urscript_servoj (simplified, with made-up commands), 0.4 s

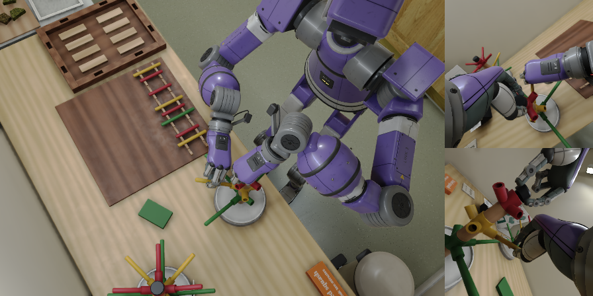R joints 53 23 -33 123 27 -64 -5, 528 -4 178, 56 15 -82, 50 72 48, 5, tips 14 36 124, 24 56 125, 5 57 125, -10 42 56. L joints 106 36 -62 115 71 -99 57, 466 61 261, -16 1 -99, -95 26 16, 23, tips 15 -24 124, 23 -61 125, 6 -63 125, -10 -43 55. Torso joints 458. Base. Camera 817 237 1266, -32 -25 -92, -72 69 6
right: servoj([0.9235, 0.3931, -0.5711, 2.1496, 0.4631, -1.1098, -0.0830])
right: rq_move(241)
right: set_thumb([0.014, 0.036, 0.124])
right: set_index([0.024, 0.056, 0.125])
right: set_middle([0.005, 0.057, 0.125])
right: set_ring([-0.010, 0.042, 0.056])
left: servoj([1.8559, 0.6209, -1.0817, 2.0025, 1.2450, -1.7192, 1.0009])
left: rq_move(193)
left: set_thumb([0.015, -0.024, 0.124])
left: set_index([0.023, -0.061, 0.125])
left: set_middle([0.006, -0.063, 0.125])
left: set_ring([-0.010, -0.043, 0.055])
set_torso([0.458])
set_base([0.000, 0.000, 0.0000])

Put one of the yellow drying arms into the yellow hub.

right: servoj([0.9177, 0.3857, -0.5789, 2.1556, 0.4475, -1.1147, -0.0778])
right: rq_move(255)
right: set_thumb([0.019, 0.063, 0.112])
right: set_index([0.021, 0.042, 0.120])
right: set_middle([0.005, 0.044, 0.119])
right: set_ring([-0.010, 0.042, 0.057])
left: servoj([1.8503, 0.6212, -1.0869, 1.9950, 1.2456, -1.7185, 0.9951])
left: rq_move(232)
left: set_thumb([0.016, -0.054, 0.113])
left: set_index([0.022, -0.053, 0.122])
left: set_middle([0.006, -0.052, 0.121])
set_base([0.000, 0.000, -0.0001])
